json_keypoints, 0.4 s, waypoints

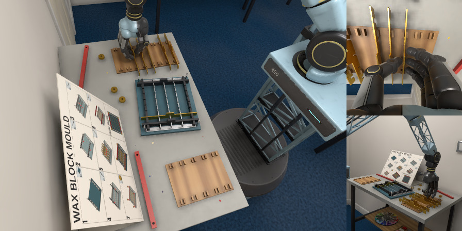R 558 -487 848, 5 -1 -100, 98 -17 5, 7, tips 0 -16 176, 30 14 178, 0 14 178, -30 13 178. Camera 836 243 1610, -32 -40 -86, -88 46 11
{"arm": {"points": [552.0, -485.4, 967.4, 544.5, -484.4, 846.9, 571.0, -488.9, 848.2], "thumb": [0.0, -16.2, 176.0], "index": [30.3, 13.6, 178.1], "middle": [0.0, 14.0, 177.9], "ring": [-30.3, 13.4, 178.0]}}

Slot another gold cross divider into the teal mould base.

{"arm": {"points": [552.0, -485.0, 967.4, 545.7, -484.2, 846.9, 570.0, -488.3, 848.1], "thumb": [0.0, -14.8, 176.0], "index": [30.3, 14.0, 178.2], "middle": [0.0, 10.2, 176.5], "ring": [-30.3, 13.8, 178.2]}}
